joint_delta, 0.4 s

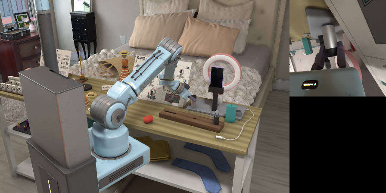R joints 0 62 30 91 -128 71 113, 718 93 65, 64 -46 -62, 59 81 0, 29. Torso joints 482. Base. Camera -589 -909 827, 62 66 -42, 72 -69 -2

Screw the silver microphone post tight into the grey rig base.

R531488501565394421545515 B500500500
